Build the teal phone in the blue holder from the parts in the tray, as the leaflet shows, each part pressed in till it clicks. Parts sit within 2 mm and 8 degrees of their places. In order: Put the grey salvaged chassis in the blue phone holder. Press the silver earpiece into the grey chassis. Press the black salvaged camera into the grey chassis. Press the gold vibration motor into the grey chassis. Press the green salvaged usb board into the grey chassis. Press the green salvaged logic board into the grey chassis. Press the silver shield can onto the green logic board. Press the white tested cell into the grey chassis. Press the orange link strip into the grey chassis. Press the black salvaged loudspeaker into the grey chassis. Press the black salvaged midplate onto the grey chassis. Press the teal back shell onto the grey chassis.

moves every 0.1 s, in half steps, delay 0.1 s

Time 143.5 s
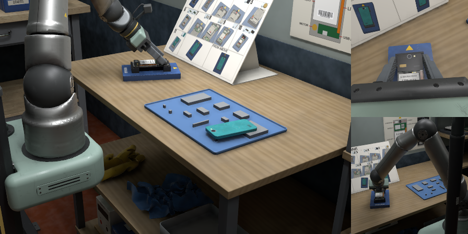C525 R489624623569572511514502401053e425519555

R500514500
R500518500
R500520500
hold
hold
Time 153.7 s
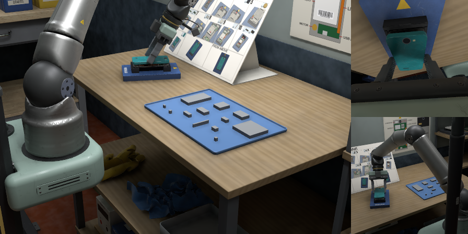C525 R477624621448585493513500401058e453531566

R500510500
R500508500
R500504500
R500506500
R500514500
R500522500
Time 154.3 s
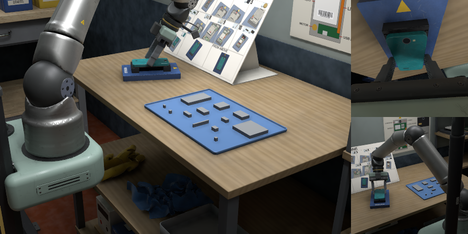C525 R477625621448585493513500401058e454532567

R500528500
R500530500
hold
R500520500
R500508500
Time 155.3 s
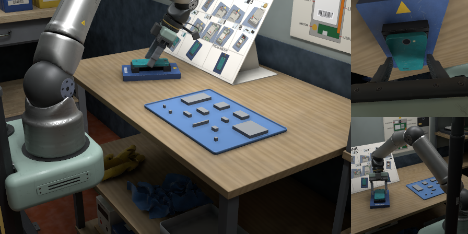C525 R477626621448585493513500401064e454532567

hold
hold
R500480500
R499458498500500500540
R494442485500500500540
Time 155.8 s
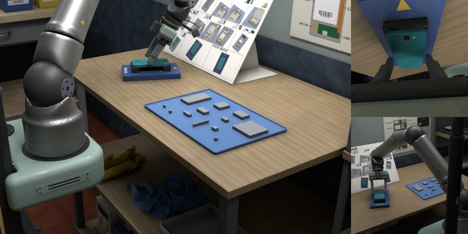C525 R477623621448585493513500401065e454531566

R487432473500500500531
R478422461
R476420456e462460448
R477428458
R480438465
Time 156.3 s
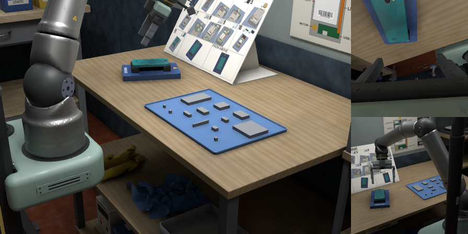C525 R472603612449585493513500401110e447522554

R487454473
R490468480
R494484491
hold
R500500500
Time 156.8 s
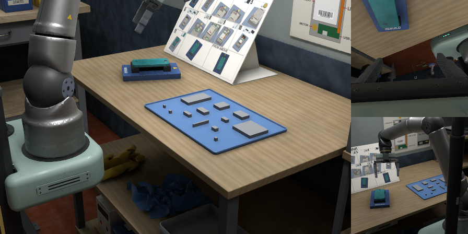C525 R469593606448585493513500401110e442517546

hold
R500500500
hold
hold
hold
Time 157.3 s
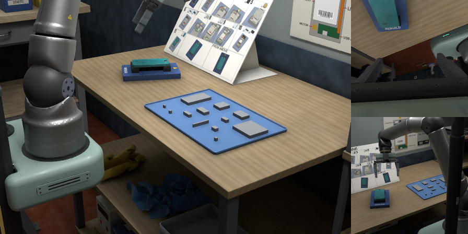C525 R469593606448585493513500401110e442517546

hold
hold
hold
hold
hold
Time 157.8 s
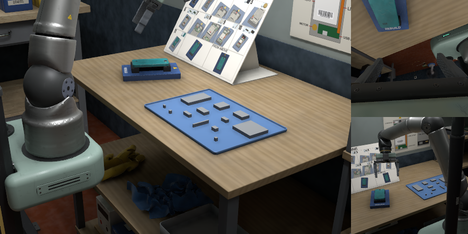C525 R469593606448585493513500401110e442517546

done
